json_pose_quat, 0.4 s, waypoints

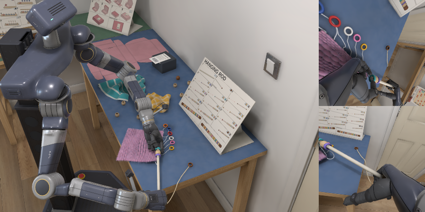R 464 -340 777, -3 42 -90, 97 23 7, 36, tips 60 -13 115, 21 42 62, 5 33 87, -10 37 59, -15 24 69. L 452 -125 844, 11 -99 -3, -39 -7 92, 10, tips 18 -29 107, 18 -63 108, 6 -45 65, -10 -42 57, -22 -41 52. Base. Camera 560 -1169 1953, -7 77 -63, 100 7 -2
{"right": {"position": [0.464, -0.340, 0.777], "rotation": [0.147, -0.598, -0.771, -0.161], "gripper": 0.036, "thumb": [0.060, -0.013, 0.115], "index": [0.021, 0.042, 0.062], "middle": [0.005, 0.033, 0.087], "ring": [-0.010, 0.037, 0.059], "little": [-0.015, 0.024, 0.069]}, "left": {"position": [0.452, -0.125, 0.844], "rotation": [0.675, 0.709, -0.106, 0.177], "gripper": 0.010, "thumb": [0.018, -0.029, 0.107], "index": [0.018, -0.063, 0.108], "middle": [0.006, -0.045, 0.065], "ring": [-0.010, -0.042, 0.057], "little": [-0.022, -0.041, 0.052]}, "base": [0.000, 0.000, 0.000]}

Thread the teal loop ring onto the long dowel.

{"right": {"thumb": [0.060, -0.013, 0.116], "middle": [0.005, 0.033, 0.088], "ring": [-0.011, 0.040, 0.057], "little": [-0.013, 0.024, 0.068]}, "left": {"position": [0.454, -0.142, 0.842], "rotation": [0.675, 0.709, -0.105, 0.177], "gripper": 0.000, "thumb": [0.018, -0.031, 0.105], "index": [0.019, -0.059, 0.107], "ring": [-0.010, -0.041, 0.058], "little": [-0.021, -0.041, 0.052]}}
